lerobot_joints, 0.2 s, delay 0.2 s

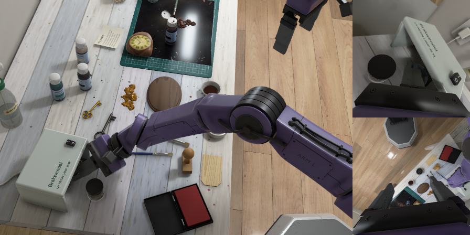R joints 143 -2 71 66 105 120 -158, 417 77 402, 0 0 -100, 0 100 0, 94. L joints 105 6 -13 62 -71 -42 -13, 671 522 33, 37 77 -52, 90 -16 41, 3. Torso joints 665. Camera 173 791 1024, 36 -48 -80, -74 -67 7
{"right_j1.pos": 143.1, "right_j2.pos": -2.0, "right_j3.pos": 71.5, "right_j4.pos": 66.2, "right_j5.pos": 104.8, "right_j6.pos": 119.7, "right_j7.pos": -158.1, "right_grip.pos": 100, "left_j1.pos": 104.6, "left_j2.pos": 5.6, "left_j3.pos": -12.8, "left_j4.pos": 62.3, "left_j5.pos": -71.5, "left_j6.pos": -42.5, "left_j7.pos": -13.3, "left_grip.pos": 3, "t1.pos": 664.8}

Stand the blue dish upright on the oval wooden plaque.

{"right_j1.pos": 143.1, "right_j2.pos": -2.0, "right_j3.pos": 71.5, "right_j4.pos": 66.2, "right_j5.pos": 104.8, "right_j6.pos": 119.7, "right_j7.pos": -158.1, "right_grip.pos": 100, "left_j1.pos": 95.5, "left_j2.pos": 6.0, "left_j3.pos": -3.9, "left_j4.pos": 42.2, "left_j5.pos": -45.7, "left_j6.pos": -72.9, "left_j7.pos": -12.9, "left_grip.pos": 6, "t1.pos": 665.2}
